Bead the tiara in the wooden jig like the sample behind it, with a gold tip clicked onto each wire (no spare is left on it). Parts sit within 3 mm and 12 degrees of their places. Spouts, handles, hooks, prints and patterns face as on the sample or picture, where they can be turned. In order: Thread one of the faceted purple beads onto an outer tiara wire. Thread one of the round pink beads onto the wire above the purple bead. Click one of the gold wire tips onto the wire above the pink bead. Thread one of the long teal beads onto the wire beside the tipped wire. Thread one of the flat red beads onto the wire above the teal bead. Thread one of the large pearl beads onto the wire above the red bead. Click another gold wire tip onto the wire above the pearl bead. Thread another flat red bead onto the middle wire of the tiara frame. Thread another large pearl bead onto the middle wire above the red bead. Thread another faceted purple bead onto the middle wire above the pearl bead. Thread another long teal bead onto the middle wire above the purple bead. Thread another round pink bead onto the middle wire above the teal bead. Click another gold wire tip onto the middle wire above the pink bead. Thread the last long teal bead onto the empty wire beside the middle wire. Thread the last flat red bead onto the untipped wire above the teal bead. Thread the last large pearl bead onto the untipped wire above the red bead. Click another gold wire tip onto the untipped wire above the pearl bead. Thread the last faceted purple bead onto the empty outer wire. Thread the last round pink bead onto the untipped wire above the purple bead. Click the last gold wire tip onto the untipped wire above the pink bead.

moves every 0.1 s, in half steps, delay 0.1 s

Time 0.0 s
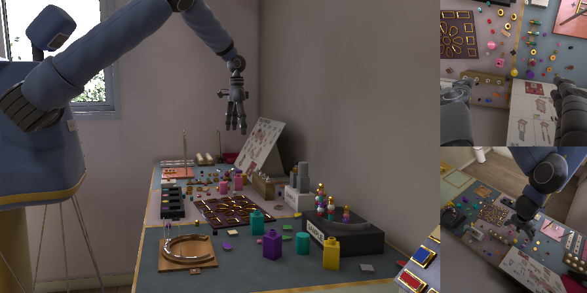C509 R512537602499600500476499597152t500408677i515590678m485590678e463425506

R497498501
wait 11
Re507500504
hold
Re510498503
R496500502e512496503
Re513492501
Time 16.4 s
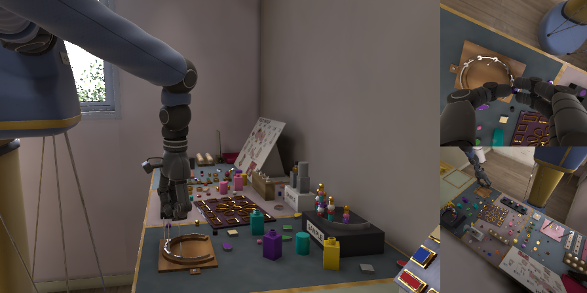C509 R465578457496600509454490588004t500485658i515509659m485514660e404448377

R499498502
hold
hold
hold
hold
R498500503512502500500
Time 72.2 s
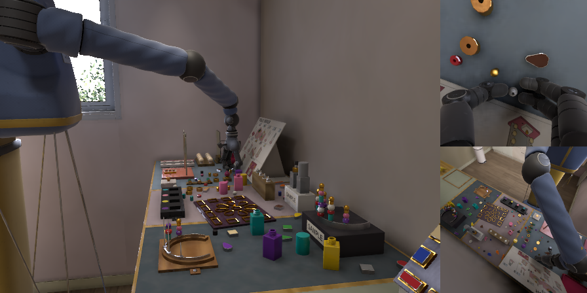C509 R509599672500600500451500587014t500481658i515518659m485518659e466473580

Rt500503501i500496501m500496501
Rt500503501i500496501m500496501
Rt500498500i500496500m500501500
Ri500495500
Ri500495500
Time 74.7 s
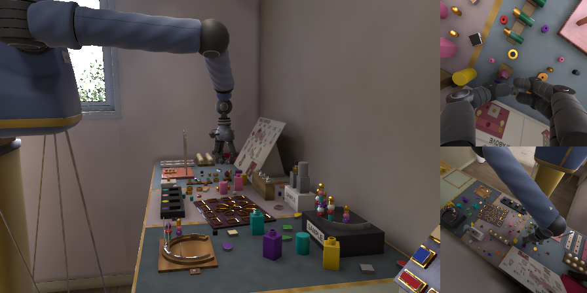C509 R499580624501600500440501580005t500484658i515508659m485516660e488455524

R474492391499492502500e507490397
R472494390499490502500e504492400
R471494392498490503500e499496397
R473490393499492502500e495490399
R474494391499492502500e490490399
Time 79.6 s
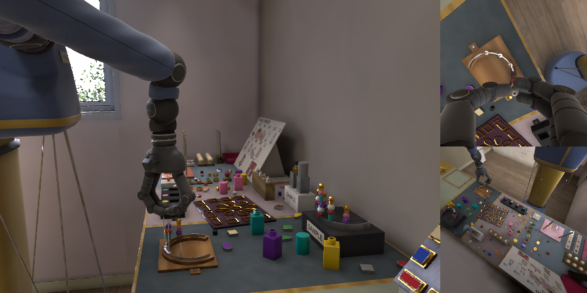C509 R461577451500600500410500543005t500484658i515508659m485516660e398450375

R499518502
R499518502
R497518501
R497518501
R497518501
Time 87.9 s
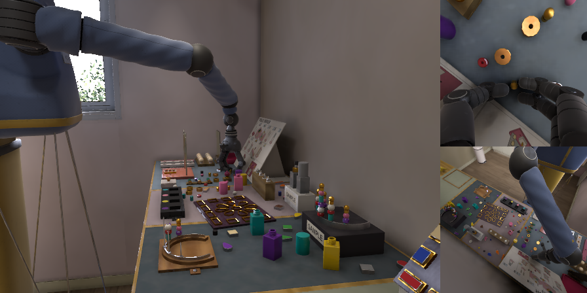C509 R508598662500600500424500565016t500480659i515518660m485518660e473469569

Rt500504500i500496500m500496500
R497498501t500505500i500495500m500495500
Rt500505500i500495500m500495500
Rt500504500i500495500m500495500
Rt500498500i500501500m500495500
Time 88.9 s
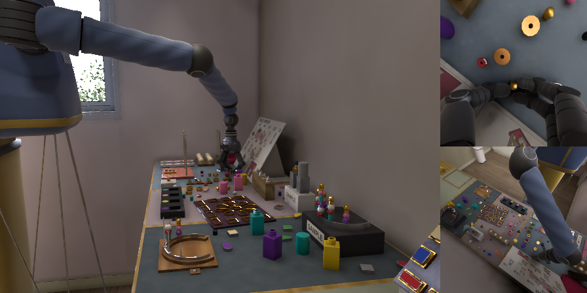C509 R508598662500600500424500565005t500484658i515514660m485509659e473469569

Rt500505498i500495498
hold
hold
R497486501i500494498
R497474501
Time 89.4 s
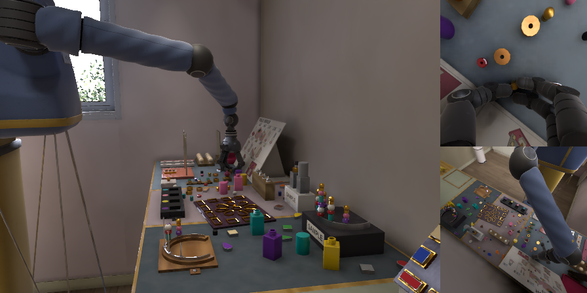C509 R508597662500600500424500565002t500486658i515514660m485507658e474469568

R498462496
R495456488
R490448466500498500500
R484444441500496500500e533458433
R480452416500496500500
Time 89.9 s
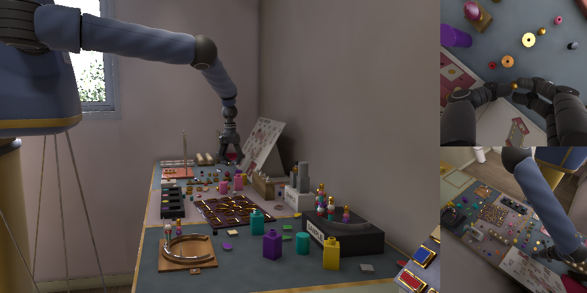C509 R506585655501600500423500564002t500486658i515513660m485507658e479460557

R475464401499494502500
R473480393499492502500
R474488391499492502500
R472492390499492502500e520488396
R473492393499492502500e514484401
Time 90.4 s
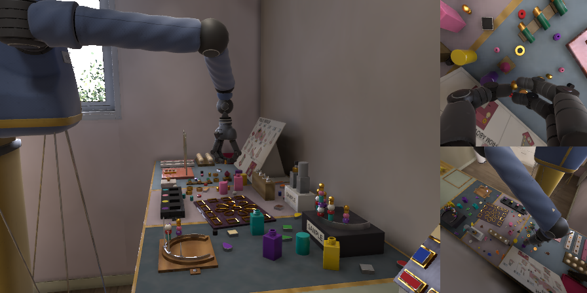C509 R500580627501600501419501558002t500486658i515513660m485507658e488453527

R473492393499492502500
R474492391499492502500
R470496389498492503500
R473492393497492501500e498488406
R473494393497492501500e493486405
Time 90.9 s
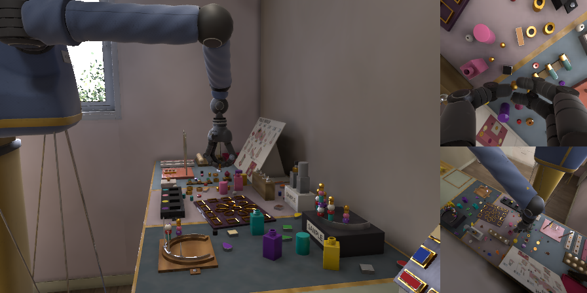C509 R494578597501600500415501552002t500486658i515513660m485507658e489449499

R473494393499492502500e489492398
R474490391499492502500e485488396
R471492392499492502500
R473492393499492502500
R473494393499492502500
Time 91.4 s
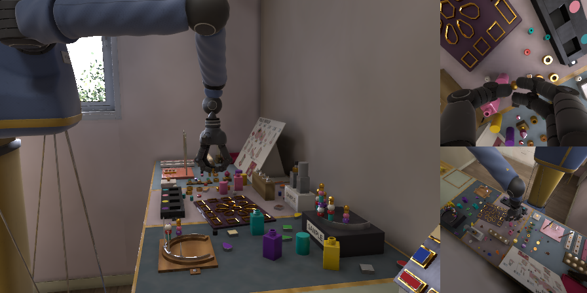C509 R487576567501600501411501545002t500486658i515513660m485507658e485446470

R473492393499492502500e464492400
R473492393497492501500e462488400
R473492393497492501500e455492399
R473492393499492502500e449490398
R473494393499492502500
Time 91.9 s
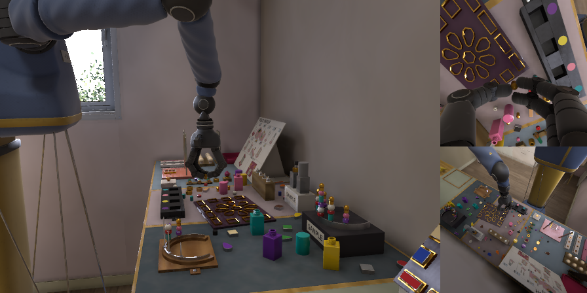C509 R480575538500600500408500538002t500486658i515513660m485507658e473444441

R475488394498492499500
R471494392497492501500
R473492393499492502500
R473492393500494500500e415500401
R473492393498494499500e412496406
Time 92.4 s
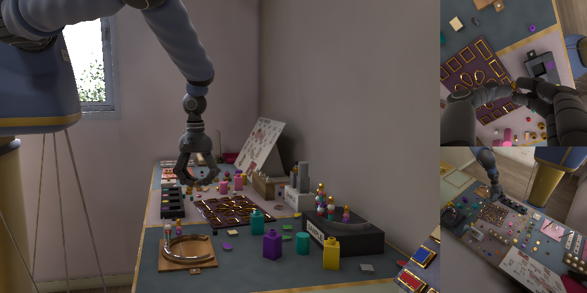C509 R474574508500600501405500532002t500486658i515513660m485507658e454443413

R473490393497492501500e407504410
R473490393499492502500e399506412
R472494395499492502500t500504499i500494497m500499500e394512416
R472492395498492499500e392512424
R472492398498492499500e390514430
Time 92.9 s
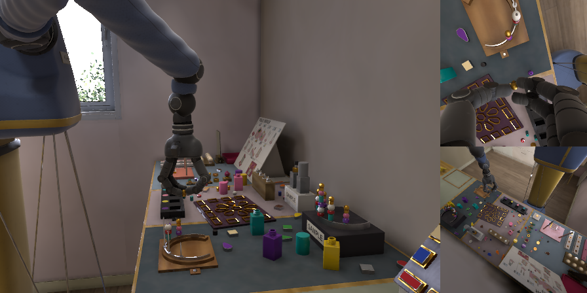C509 R467572479500600500403500524002t500486658i515513660m485507658e426444389

R475496401498492499500e392518438
R477500410499494502500e401518451
R480504421499496502500e414516461
R484508441
R489510463498498499500
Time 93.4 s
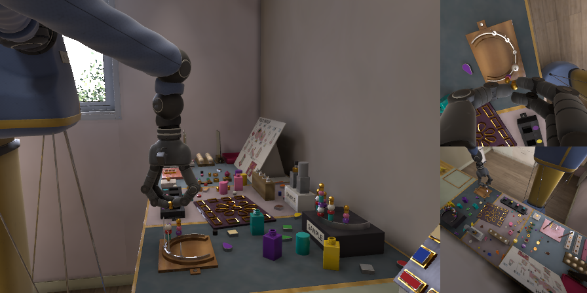C509 R462573456500600501402500519001t500486659i515513660m485506658e402448376

R495506485
hold
hold
hold
hold
hold
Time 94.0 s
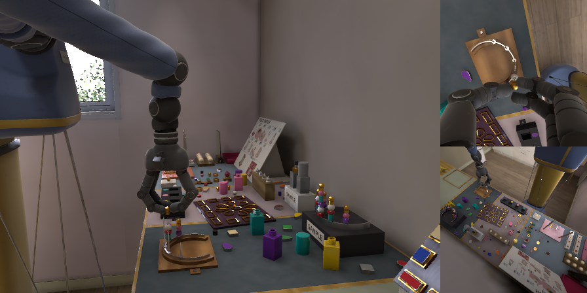C509 R461574454500600500402500518001t500486659i515513660m485506658e400449376

R498496503
hold
hold
hold
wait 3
R496508502
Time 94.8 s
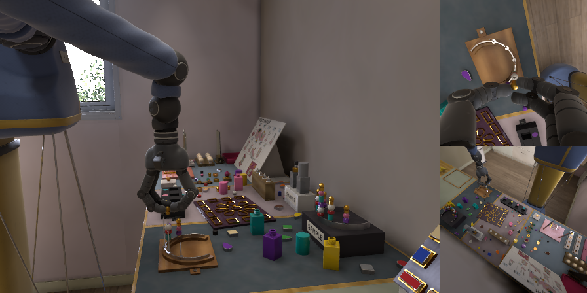C509 R461574454500600500402500518001t500486659i515513660m485506658e400449376

R497520501
R497522501
R497516501
R497510501
R497508501
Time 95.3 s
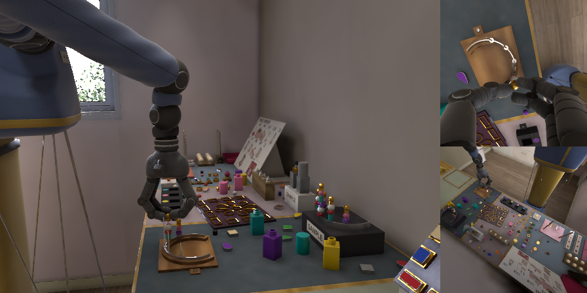C509 R461579454500600500402500518001t500486659i515513660m485506658e402449376

hold
hold
hold
R499500502t500507496i500491495m500497498
R499502502t500512493i500487493m500493496
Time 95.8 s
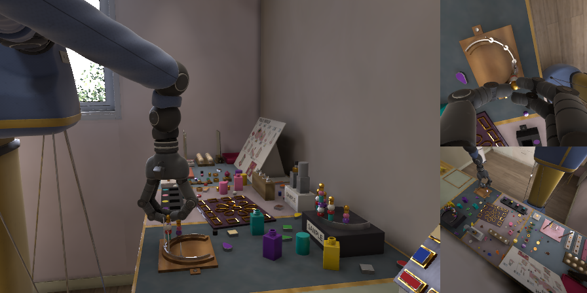C509 R461580454500600500402500518001t500487658i515513660m485506658e402449377

R499508502t500514492i500485492m500492496
R499510502i500484492
R497508501i500483492m500496498
Ri500482491m500496498
hold
hold
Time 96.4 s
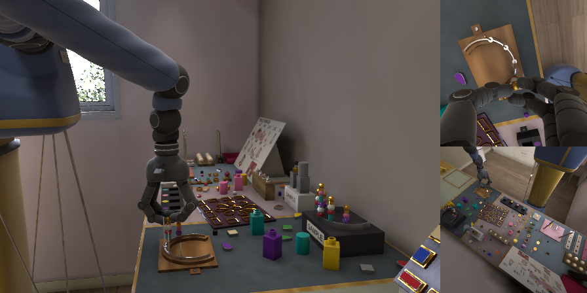C509 R462581454500600500402500518000t500488658i515514660m485500656e403450377

R497500501
R497498501t500510495i500486494m500497499
Rt500503498i500495498m500499499
Rt500499500i500501500m500501500
Rt500498500i500502500m500502500
Rt500497500i500503500m500504500
Rt500496500i500504500m500505500
Rt500494501i500505500m500512503
Rt500496501i500502500m500512504
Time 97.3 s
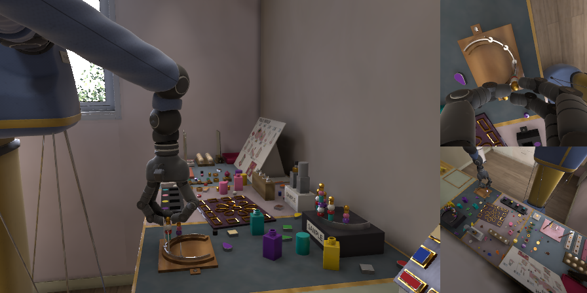C509 R462581454500600500402500518008t500483658i515519660m485507656e403450377

Rt500498501i500499500m500510503
hold
Rm500503501
hold
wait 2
R498482503t500498500i500502500m500503500
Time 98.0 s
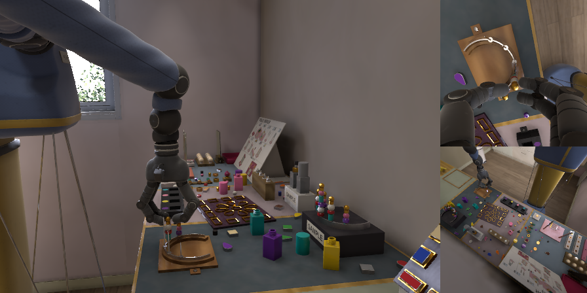C509 R462581454500600500402500518014t500481659i515518660m485517660e402450377

R498464503
R498438503500504500500t500498500i500502500m500503500
R499424509500508500500
R502440540500518500500
R507470574499528502500
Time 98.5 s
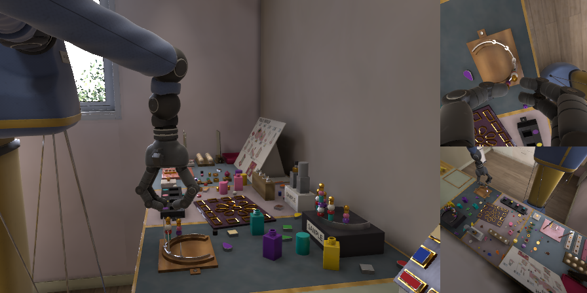C509 R462568455501600501403501523019t500479659i515520660m485520660e401448376

R512498598499534502500
R513514603500536500500
R510518604500538500500
R509518603500538500500e605496562
R510520601501536498500e597498567
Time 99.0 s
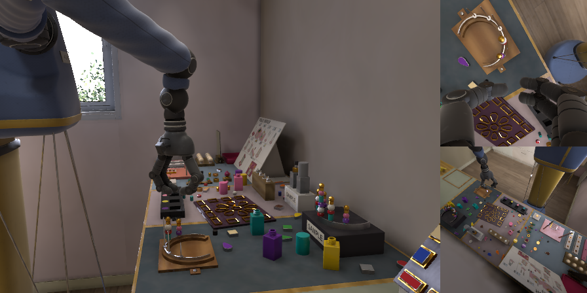C509 R465570481500600499416500554019t500479659i515520660m485520660e430446392

R511520602501536498500e594506570
R510520604501538498500e591510575
R510518604503538499500
R509520603502536501500
R510520601500536500500e575520584
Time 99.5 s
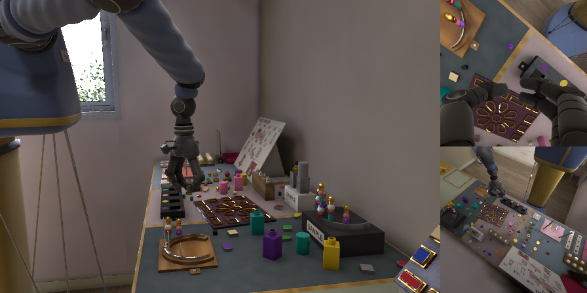C509 R468576508500600500439500579019t500479659i515520660m485520660e455449415

R511520602501538498500e571516589
R511520602501538498500e563522589
R510520601501536498500e557524588
R510520601503536499500e550524588
R508522600503538499500
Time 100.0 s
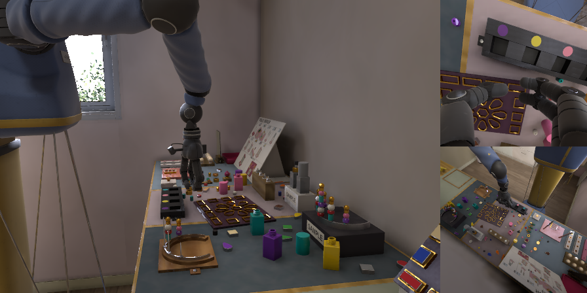C509 R471583536500600499470501595019t500479659i515520660m485520660e474454442

R510522597501538498500
R510524589501536498500
R507524579501532498500e525530571
R504524556501524498500e515526549
R501520533501516498500e507520527
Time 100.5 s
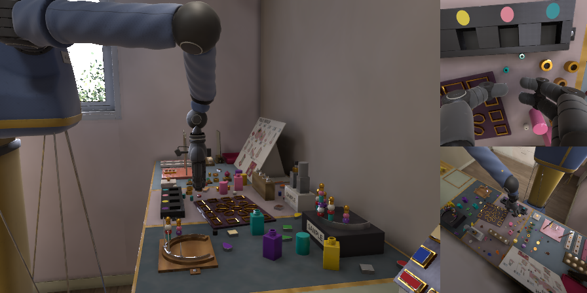C509 R474590560500600499502501600019t500479659i515520660m485520660e482462464

R499510513503508499500
hold
R497498501500500500500
hold
hold
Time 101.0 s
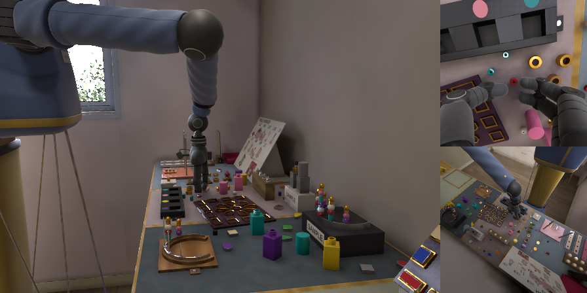C509 R474592562500600500508500600019t500479659i515520660m485520660e482463465

hold
hold
R498496499
hold
R498498499
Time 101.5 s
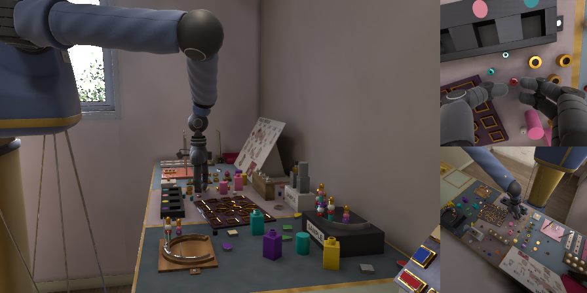C509 R474592562500600500508500600019t500479659i515520660m485520660e482463465

hold
hold
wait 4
R501506503
R503514502
R503520502
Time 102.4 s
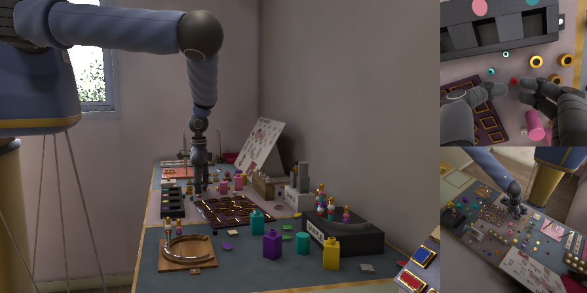C509 R475594562500600500508500600019t500479659i515520660m485520660e482464465

R502522501
R499518502
R497512501
hold
R497500501
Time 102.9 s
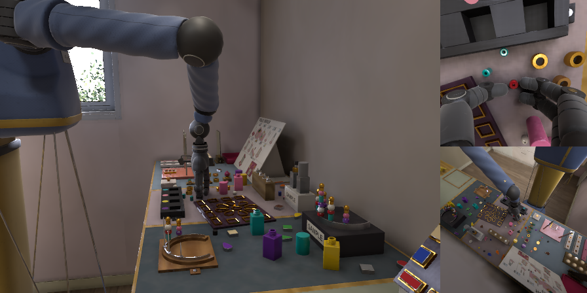C509 R475598562500600500508500600019t500479659i515520660m485520660e482467466

Rt500505500i500496500m500496500
Rt500506500i500495500m500495500
hold
Rt500504500i500496500m500495500
R497500501t500498500i500500501m500496500
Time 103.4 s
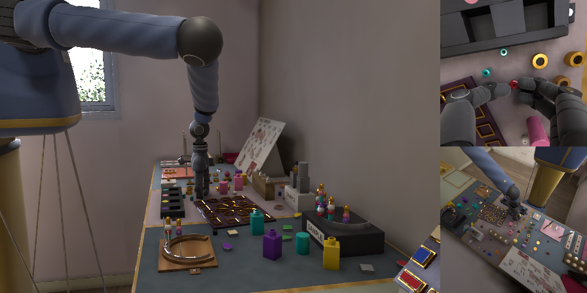C509 R475598562500600500508500600009t500484658i515516660m485515660e482467466

Rm500496500
Ri500501500m500495500
hold
Rm500496500
Rt500501500i500499500m500501500
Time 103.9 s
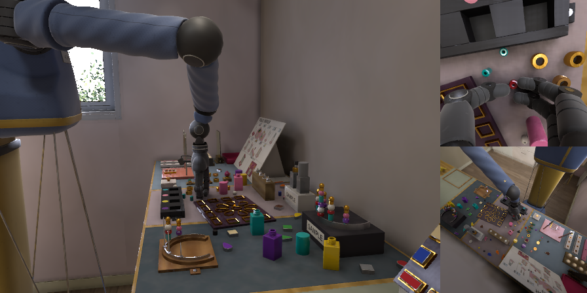C509 R475599562500600500508500600008t500482658i515516659m485509659e482467466

Rt500502500m500501500
Rm500501500
hold
Ri500499500
Rt500501500i500498500m500499500
R497498501
R497488501
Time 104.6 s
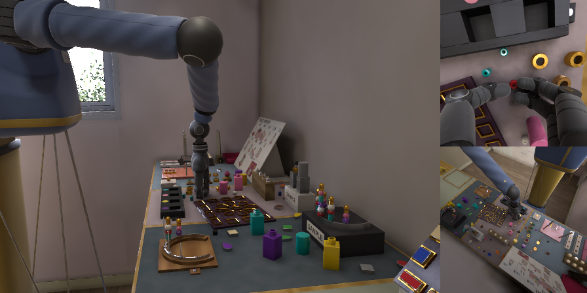C509 R475599562500600500508500600006t500484658i515515659m485509659e482467466

R497478501
R498466499500502500500t500502499
R497456493500504500500e499472483
R494446475500512500500e493464465
R489440452500520500500
